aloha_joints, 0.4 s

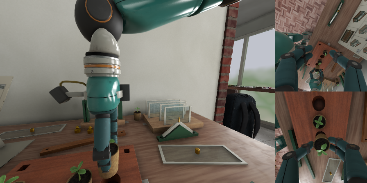R joints 115 43 -101 113 104 -65 96, 371 -40 104, 0 0 -100, 99 -17 0, 36, tips 0 -27 145, 12 26 147, -12 27 146. L joints 115 89 -73 123 -57 100 77, 316 255 312, 0 0 -100, 97 26 0, 45, tips 0 32 146, 12 -31 147, -12 -31 147. Torso joints 482. Base. Head -22 8. Camera 195 -35 247, 92 -37 -14, -37 -93 0
[2.009, 1.556, -1.266, 2.151, -0.989, 1.740, 1.349, 0.36, 0.000, 0.032, 0.146, 0.012, -0.031, 0.147, -0.012, -0.031, 0.147, 2.002, 0.757, -1.756, 1.968, 1.811, -1.126, 1.677, 0.29, 0.000, -0.027, 0.145, 0.012, 0.026, 0.147, -0.012, 0.027, 0.146, 0.482, 0.000, 0.000, 0.000, -0.382, 0.140]

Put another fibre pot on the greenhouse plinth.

[2.008, 1.556, -1.266, 2.151, -0.990, 1.740, 1.349, 0.36, 0.000, 0.032, 0.146, 0.012, -0.031, 0.147, -0.012, -0.031, 0.147, 1.962, 0.738, -1.779, 1.967, 1.754, -1.091, 1.693, 0.17, 0.000, -0.019, 0.144, 0.012, 0.021, 0.145, -0.012, 0.021, 0.145, 0.482, 0.000, 0.000, 0.000, -0.382, 0.140]
